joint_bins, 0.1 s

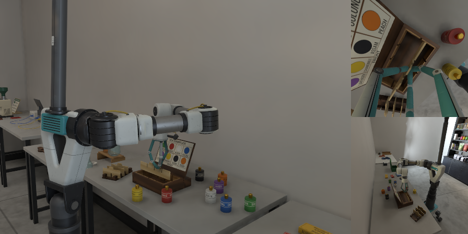R joints 98 39 -94 99 -86 83 71, 513 -70 113, 1 9 -100, -98 18 1, 1, tips 0 -8 199, 5 4 199, -4 4 199. Torso joints 308. Base. Camera -657 -987 610, 81 56 -16, 57 -82 1

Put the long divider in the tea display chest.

128 129 129 128 127 127 127 13 128 128 128 128 128 128 128 128 128 128 128 128 128
